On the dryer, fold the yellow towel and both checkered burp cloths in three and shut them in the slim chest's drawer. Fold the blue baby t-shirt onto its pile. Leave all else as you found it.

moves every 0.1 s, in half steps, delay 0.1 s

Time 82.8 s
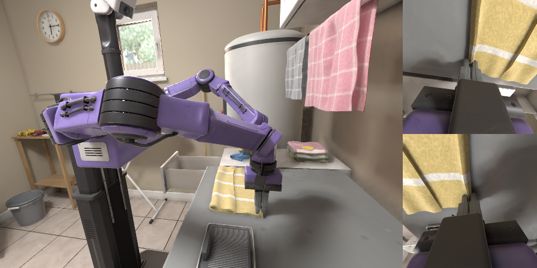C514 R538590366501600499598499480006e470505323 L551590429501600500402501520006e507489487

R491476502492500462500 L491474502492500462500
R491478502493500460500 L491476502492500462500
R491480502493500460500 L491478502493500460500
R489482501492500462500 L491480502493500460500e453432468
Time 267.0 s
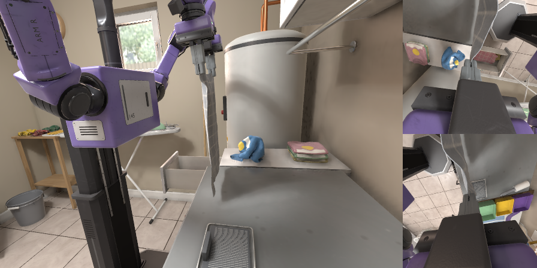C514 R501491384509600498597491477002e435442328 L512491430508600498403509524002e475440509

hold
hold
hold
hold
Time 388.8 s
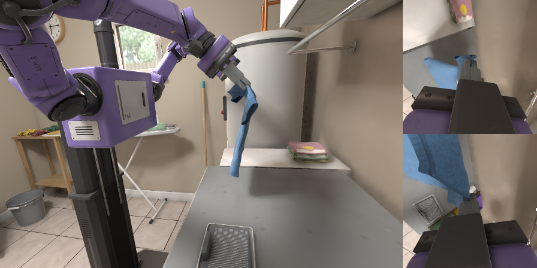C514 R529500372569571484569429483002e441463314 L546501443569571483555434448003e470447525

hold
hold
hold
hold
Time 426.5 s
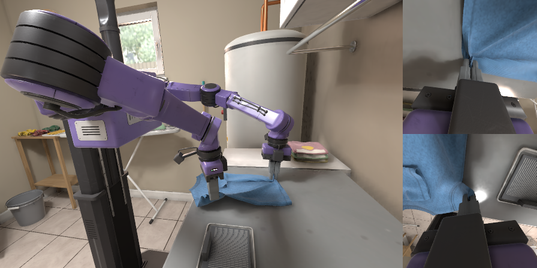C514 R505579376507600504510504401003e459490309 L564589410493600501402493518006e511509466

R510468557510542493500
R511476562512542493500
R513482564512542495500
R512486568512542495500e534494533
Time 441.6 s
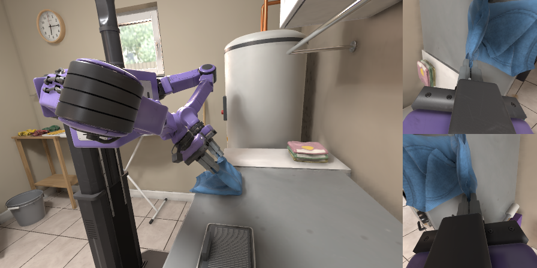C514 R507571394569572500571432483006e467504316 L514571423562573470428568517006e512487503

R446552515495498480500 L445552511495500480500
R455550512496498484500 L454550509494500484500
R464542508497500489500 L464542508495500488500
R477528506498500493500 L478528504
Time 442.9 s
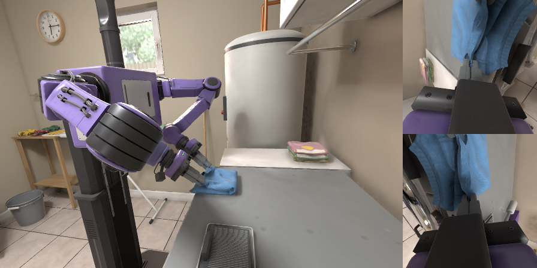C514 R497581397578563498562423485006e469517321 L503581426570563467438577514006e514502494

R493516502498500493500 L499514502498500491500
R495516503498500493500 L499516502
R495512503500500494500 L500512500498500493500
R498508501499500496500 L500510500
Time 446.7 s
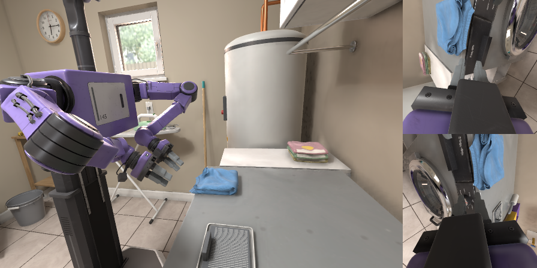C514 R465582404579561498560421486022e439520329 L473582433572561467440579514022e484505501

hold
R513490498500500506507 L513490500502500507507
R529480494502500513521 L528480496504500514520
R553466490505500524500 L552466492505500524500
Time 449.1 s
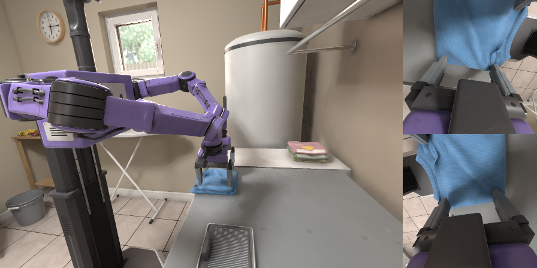C514 R507585396503599516597500477094e446505334 L514585425496599485403500523094e484492500

R500518500 L499518502
hold
hold
L500502500
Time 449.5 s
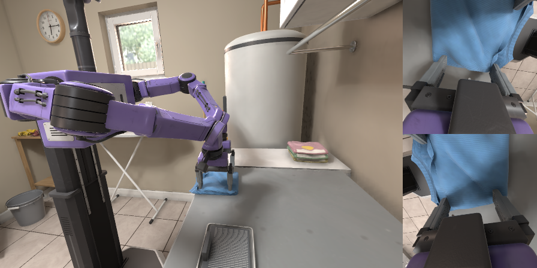C514 R507587396504599516597500477094e446506334 L514587425496599485403500522094e484493500

R500502500
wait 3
R500504500 L500504500
R500508500 L500508500
R500510500 L500510500
hold
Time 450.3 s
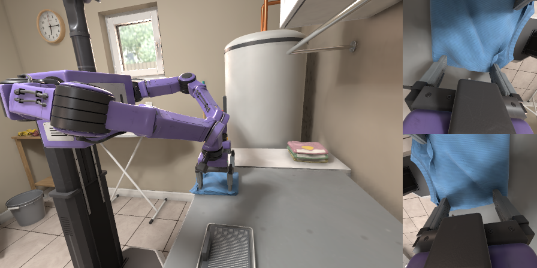C514 R507588396504599516597500477094e446506335 L514588425496599485403500522094e484494500

hold
hold
hold
hold
L499480502
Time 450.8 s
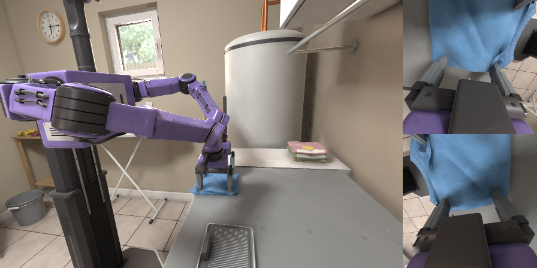C514 R507588396504599515597500477094e446507335 L514588425496599485403500522094e484494500

R500502500 L499460504e497482516
L500436508501504496500e495468526
R500504500500498500500 L496426513500508492500
R499504502498496499500 L486430521503514482500
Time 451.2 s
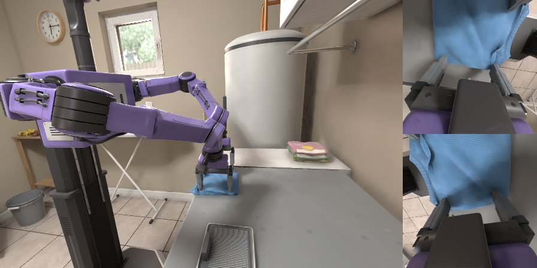C514 R507588396503599515597500478094e446506335 L514581426498599485403501524094e483490503

R499502502498492499500 L474440526503520474500
R501502502498490499500 L460454530505526468500
R504500501500488500500 L453464532504530466500
R504500501500488500500e503512505 L450472527506532466500
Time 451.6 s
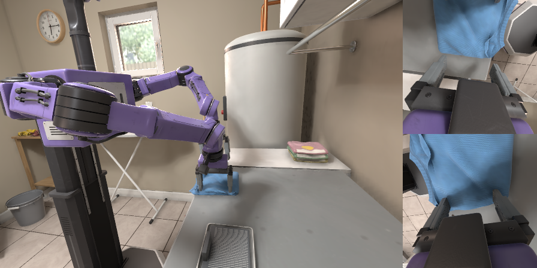C514 R508589396503599515598500483094e447506336 L508572430513598487409517537094e481481509

R504500501500486500500 L452480523507534469500
R503502503500484500500 L456488516510536472500
R505502504498482499500 L461492512512538474500
R505502504498480501500 L465496506515538477500e495484496
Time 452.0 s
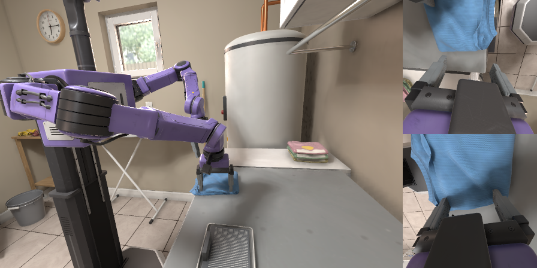C514 R508589396502599515599500489094e447508336 L502570433524596487419527552094e478476512

R507500506498478501500 L467496505517538478500
R507502506498476501500 L468496501517538478500
R508502507498476499500 L471496500517540478500
R507502506498476499500 L473496499517540478500
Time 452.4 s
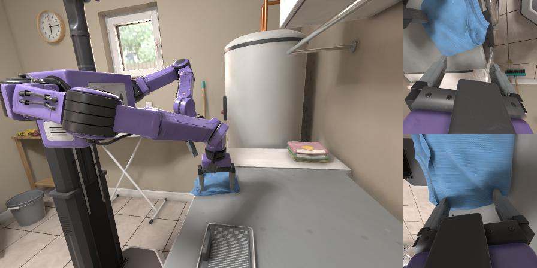C514 R509589397500599513600500503094e448508338 L497570433534594490437531571094e478473510

R507500506500478500500 L473498499517540478500
R506500508500478500500 L475498499517540478500e500490479
R506502508498478499500 L476498497516540480500e500490479
R508502509498476499500 L478498498518540480500e500492477
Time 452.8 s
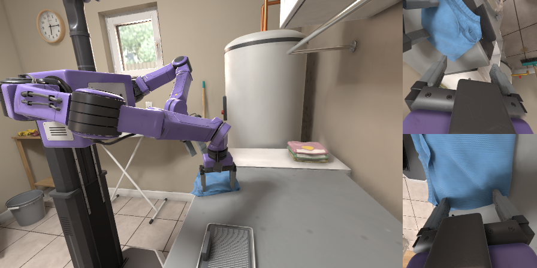C514 R510589398498599513599500513094e449509340 L494569433541591490454530583094e477471507

R508502509498476499500 L476498497520540481500e501490475
R508500509498476499500 L478500498520540481500
R506500508498476499500 L476500495520538481500
R506500508498476499500 L478502496520538483500
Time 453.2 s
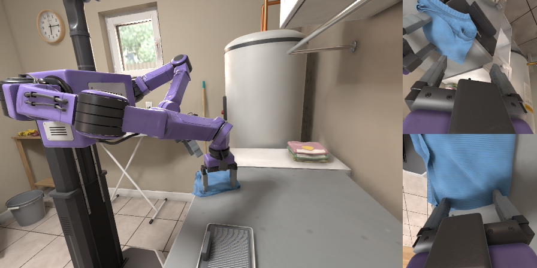C514 R511589399497599512597500525094e450510343 L490569433548587490475524594094e477470503

R505502510498478499500 L479502494520538483500
R504502507500484500500 L487502496514528487500
R503502505500490500500 L490500497
hold
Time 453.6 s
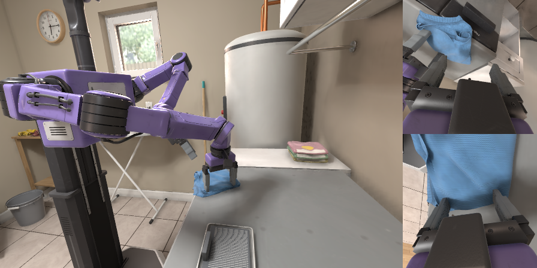C514 R512589400496599511594500535094e451510345 L487570432553584489493517598094e477469499

hold
hold
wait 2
R501500504500494500500 L496500499506512495500
R502500507498486499500 L491502495514524489500
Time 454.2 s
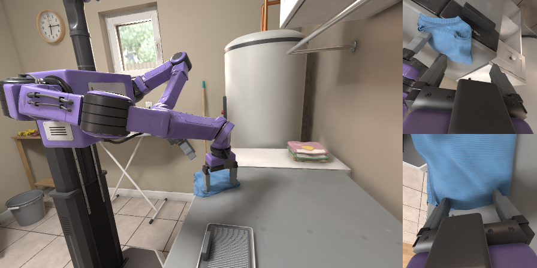C514 R512589400496599511594500535094e451510345 L487569432553584489494517598094e477468499

R504500509498480499500e504510514 L485502494519534485500e500498473
R505502512498476499500 L483502493521538483500
R505502512498476499500 L483502493521538483500
R505502512498474499500 L485504494523536484500
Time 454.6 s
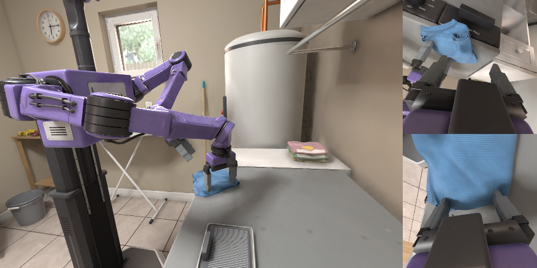C514 R512589402495599509589500545094e452511347 L485570431557581487513507599094e477468495

R504500514498474499500 L485504494526536483500
R504502514498474499500 L486504492526536483500
R504502514498474499500 L486504492528536483500
R504502514499476498500 L488504492527536485500e493496460
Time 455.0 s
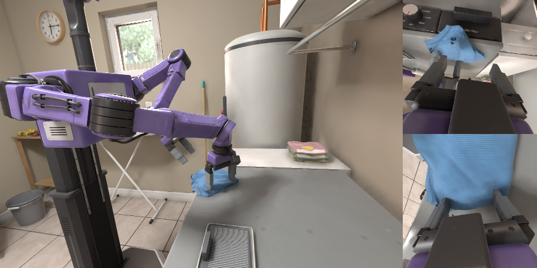C514 R513589404495600507581500558094e453512350 L483570430562577487533490594094e476466488

R504500516499474498500 L488504492527536485500e493498460
R504500516499474498500 L490504491527536485500e492498462
R504502516498474499500 L490504491528536483500e491498460
R504502516498474499500 L490504491528536483500e489496459
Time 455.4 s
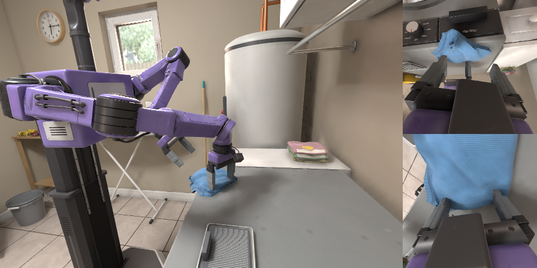C514 R514589406495600506574500567094e453512352 L481571429565575486547476585094e475466482

R502502515498476499500 L492506491530536484500
R502500515498476499500 L492506491529534486500
R502500515499476498500 L494506492531534486500
R502502515499476498500 L493504494531534486500
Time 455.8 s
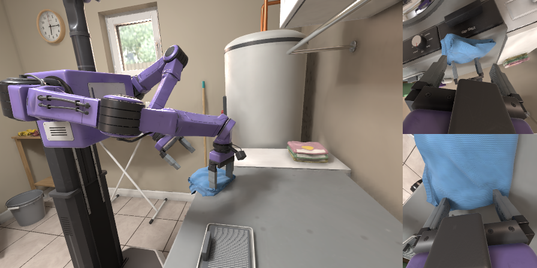C514 R514589408495600505565500576094e454512355 L480572427568571485558459570094e473465475

R502502515499476498500 L493504494531534486500
R499502516500476500500 L493504494532534484500
R499500516500474500500 L494506492532532484500e488500463
R499500516500474500500 L494506492532532484497
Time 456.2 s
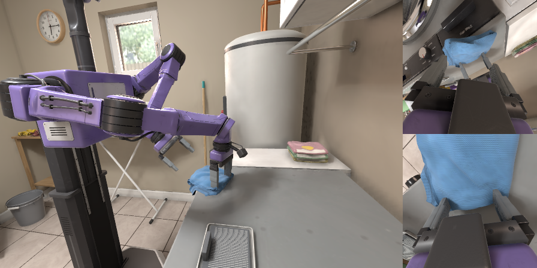C514 R514589411495600504553500585094e455513357 L479573426571568484566443549094e470464469

R499502516499476498500e500510513 L496506493531532486500
R501502517499476498500 L496506493533532487496
R499502516499476498500 L497504495533532487500
R499502516499476498500 L497504495534530485496e492508477
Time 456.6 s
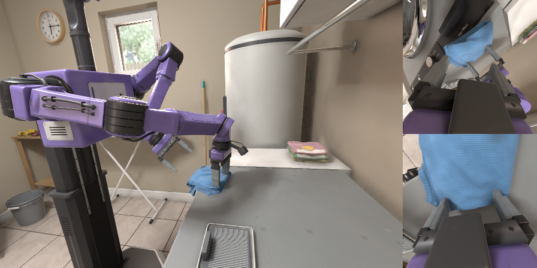C514 R514589413495600503544500590094e455514359 L479573425573566483568433530088e468464464

R497502516499476498500 L497504495534530485500
R497502516499478498500 L497506495534530485497e507520492
R497500518500478500500 L497506495533530487500e513526498
R497500516500478500500 L497506497533530487500e521530506
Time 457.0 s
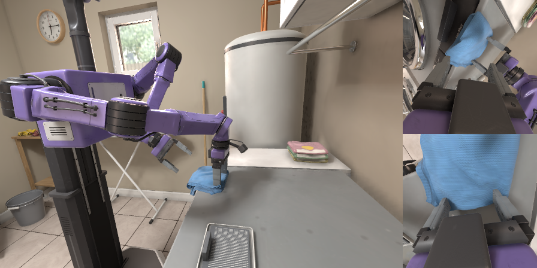C514 R514589415496600502533500594094e455514361 L478574424575564483565424507081e468467462

R497502516500480500500 L497504497529526487500
R499502512498484499500 L499504498524522490500
hold
R499500504500494500500 L499500498509508496500
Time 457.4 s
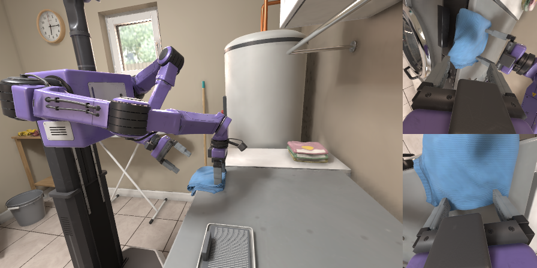C514 R514589418496600501524500597094e455514362 L478575424577562482561421488081e470469462

hold
L500500500
R500502500
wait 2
L502512501499500498500e515528504
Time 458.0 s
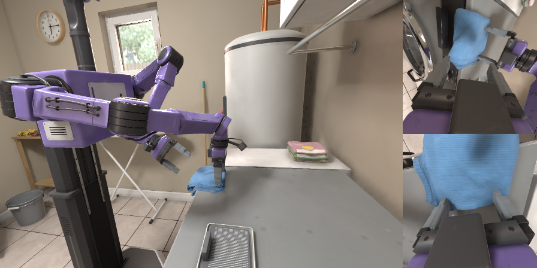C514 R513589418496600501523500597094e455514362 L478575424577562482560421486081e469469461

L504526501498500493508e526554503
L507544504496500486500e532586497
L509558505495500480504e527606485
L511566505495500476500e523620484
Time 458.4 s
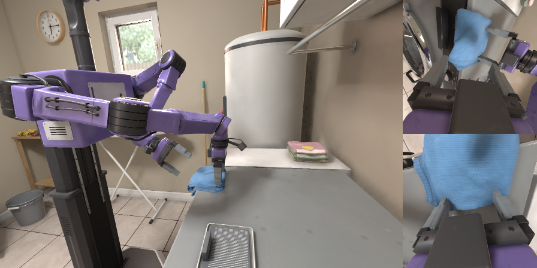C514 R514589418496600501523500597094e455514362 L479580424580557482556418487094e473479461

L514566502493500473500e521624492
L525564499491500472500e521628508
L538560497492500471500e513612512
L554544493493502473500e507582510
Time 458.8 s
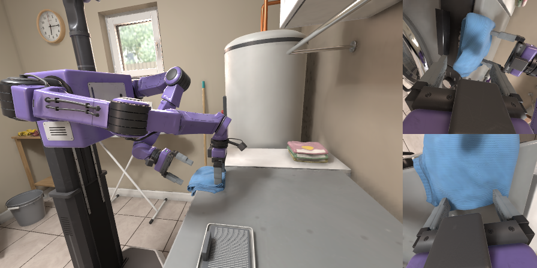C514 R513589418496600501523500597094e455515362 L481588424586546480545411490094e477497461

L561526491496502478500e503542505
L560508488496502484500e501512502
L551502488e500496500
L536498492e500494500
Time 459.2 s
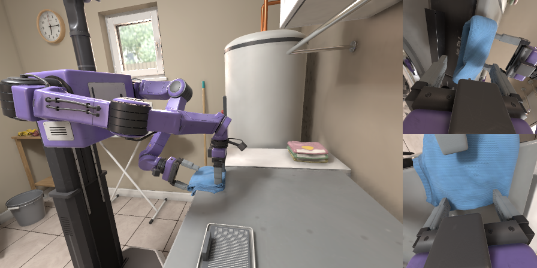C514 R513589418496600501523500597094e455515362 L490593423591536479535407492094e477502461

L521498493499500498500
hold
hold
L500500500
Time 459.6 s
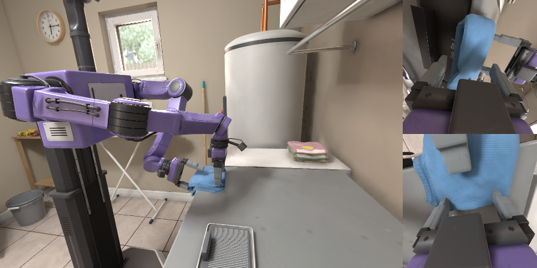C514 R513589418496600501523500597094e455515362 L493592422592534478533406492094e477502461

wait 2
L496496501
L493490502501500498492
L487482502499500496500
L482474503498500493486
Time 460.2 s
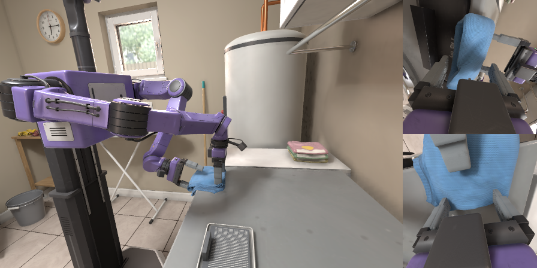C514 R513589418496600501523500597094e455515362 L492591422592533478532406492074e477502461

L480468505496500491500
L480466505497500489488e501506504
L489472503498500487500
L502482501497500489489
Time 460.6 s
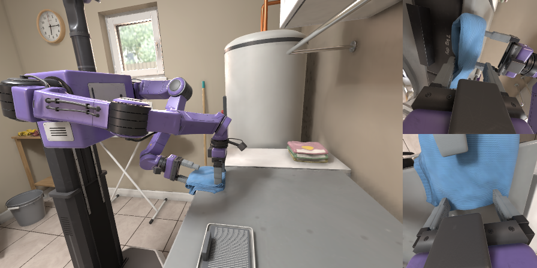C514 R513589418496600501523500597094e455514362 L490587423593529478528404494062e477501462

L516492496498500491500
L527500493500500494495
L529506494
L524508495
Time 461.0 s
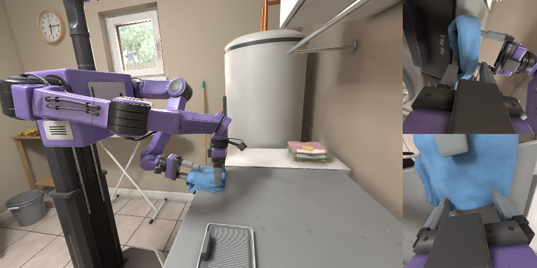C514 R513589418496600501523500597094e455514362 L492586422594525478524403494046e477502461

hold
L509504498
hold
hold
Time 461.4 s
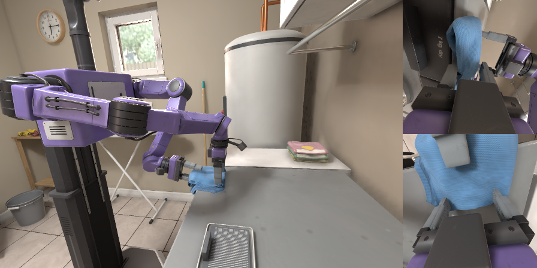C514 R513589418496600501523500597094e455514362 L494587422594524478524403494046e476502461

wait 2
L500504500498500499496
L500508500
L498512499498500499496e501514502
L498516501e501522504
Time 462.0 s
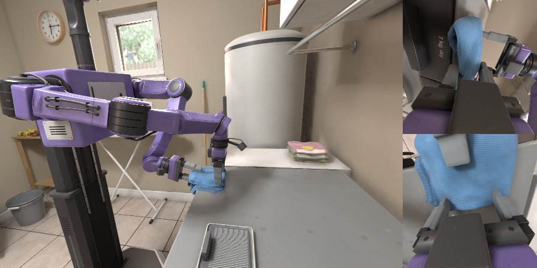C514 R513589418496600501523500597094e455514362 L494587422594524478524403495038e476502461

L498518501500500500496e505524512
L498516501e503526511
L499512502500500500496e504516509
Le502510507
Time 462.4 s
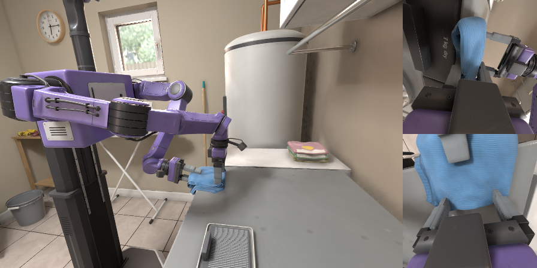C514 R513589418496600501523500597094e455514362 L494590422594524478524403495030e477506462

L500502500500500500496
hold
L501500498500500500496
hold
